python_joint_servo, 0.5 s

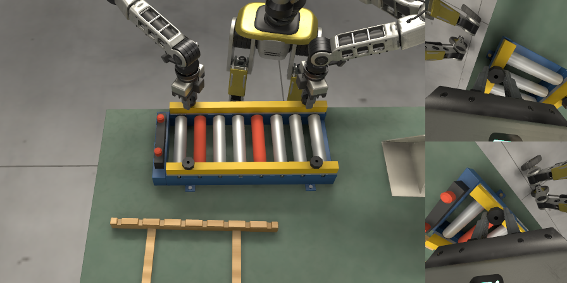R joints 101 54 -109 113 -87 79 166, 403 -225 118, 0 0 -100, -95 31 0, 32. L joints 110 39 -117 126 -85 69 -165, 335 128 117, 0 0 -100, 92 39 0, 32. Torso joints 417. Base. Camera 1223 9 1204, -53 -11 -84, -18 98 -1
right.servo_j([1.771, 0.950, -1.901, 1.980, -1.525, 1.372, 2.894])
right.gripper.move(0.032)
left.servo_j([1.920, 0.675, -2.046, 2.199, -1.489, 1.211, -2.872])
left.gripper.move(0.032)
torso.move(0.417)
base.move(0.000, 0.000, 0.000)

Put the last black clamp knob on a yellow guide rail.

right.servo_j([1.768, 0.951, -1.903, 1.979, -1.529, 1.368, 2.894])
right.gripper.move(0.048)
left.servo_j([1.918, 0.675, -2.047, 2.196, -1.491, 1.210, -2.875])
left.gripper.move(0.046)
